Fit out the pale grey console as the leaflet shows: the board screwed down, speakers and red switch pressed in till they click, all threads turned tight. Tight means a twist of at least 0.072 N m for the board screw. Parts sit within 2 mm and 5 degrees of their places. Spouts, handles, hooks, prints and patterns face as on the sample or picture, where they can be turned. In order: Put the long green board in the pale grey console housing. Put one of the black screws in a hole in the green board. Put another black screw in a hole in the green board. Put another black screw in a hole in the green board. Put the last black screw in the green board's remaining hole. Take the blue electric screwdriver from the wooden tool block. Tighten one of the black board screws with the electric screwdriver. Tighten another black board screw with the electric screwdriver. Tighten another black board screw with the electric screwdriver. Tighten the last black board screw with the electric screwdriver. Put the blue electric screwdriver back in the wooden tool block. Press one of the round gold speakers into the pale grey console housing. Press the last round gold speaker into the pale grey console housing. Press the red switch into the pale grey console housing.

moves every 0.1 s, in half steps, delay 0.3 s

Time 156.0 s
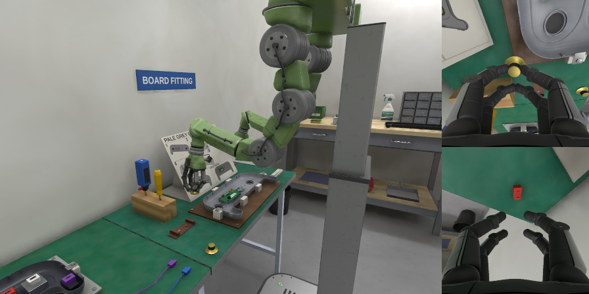C514 R524602634477591535403480487029t518477647i518522647m482522647r482478647e581551548 L473602483486599490572503431015t518514646i518482646m482496642r482505642e541551442

L536540499505498494500
L515530500
L504516500
hold
hold
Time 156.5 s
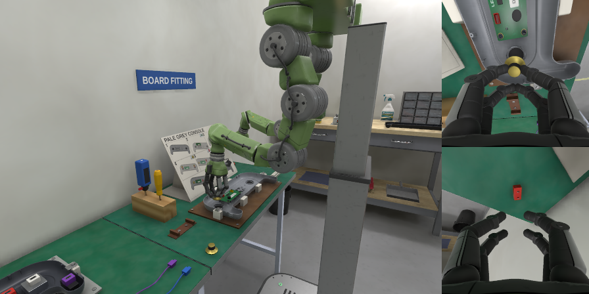C514 R524602634477591535403480487029t518477647i518522647m482522647r482478647e581551548 L494609481493600493575500434015t518514646i518482646m482496642r482505642e553552432

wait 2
L499500497
hold
Li499542475
Li499542475
Lt501472485i499542475
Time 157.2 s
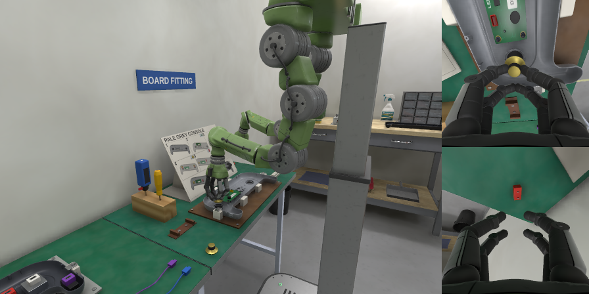C514 R524602634477591535403480487029t518477647i518522647m482522647r482478647e581551548 L494611481494600494575500434015t518514646i518482646m482496642r482505642e553552432

Li499542475
Li499542475
Li499541475
Li499541475
Li499541476r500472482
Li499541476m500528482
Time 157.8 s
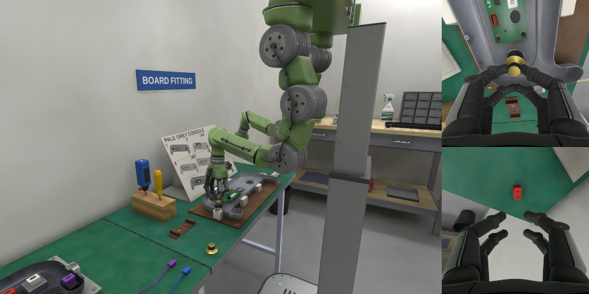C514 R524602634477591535403480487029t518477647i518522647m482522647r482478647e581551548 L494611481494600494575500434015t519514646i518482646m482496642r482505642e553552432

Li499541476
Lt499473485i499541476
L501500498499500502500i499540476m500527482r500473482
L504502500499500506500
L508506501498500510500
L510512502496500514500
L507516503497500512500
L505520502499500508500
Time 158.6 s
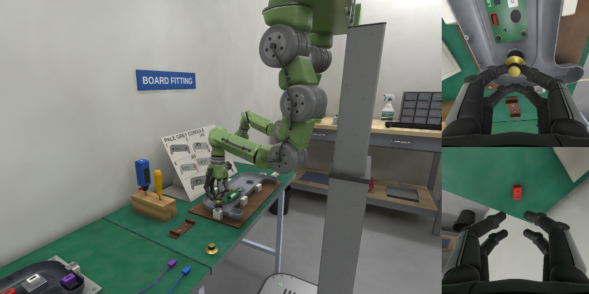C514 R524602634477591535403480487029t518477647i518522647m482522647r482478647e581551548 L494612481492599493575501434015t518514646i518482646m482496642r482505642e554552431

L503520499
L501516498i499540476
L501510498i499540476
L501506498i499540476
Li499540476
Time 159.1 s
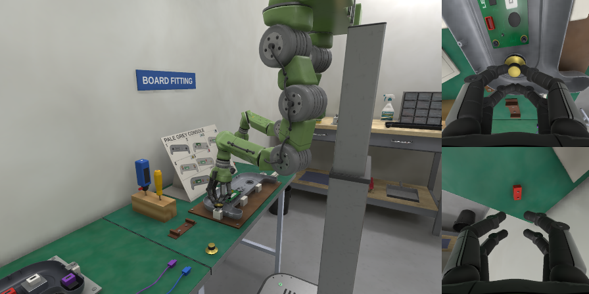C514 R524602634477591535403480487029t518477647i518522647m482522647r482478647e581551548 L495616482484598490575506434015t518514646i518482646m482496642r482505642e555553429

L503502499i499540476
Li499540476
Li498540476
Li498540476
L503502499i498540476
